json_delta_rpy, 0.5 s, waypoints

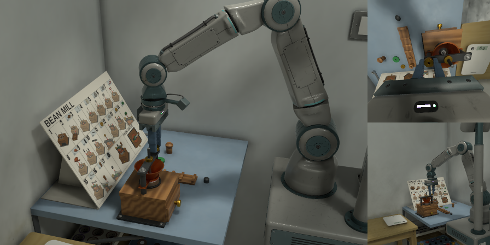R 503 137 179, 0 0 -100, 2 100 0, 24. Camera 169 1090 767, 23 -86 -46, -97 -26 1

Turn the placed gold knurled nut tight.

{"arm": {"position": {"x": 0.0, "y": 0.1, "z": -0.1}, "rotation": {"roll": 0.1, "pitch": -0.1, "yaw": -37.7}, "grip": 0.00}}
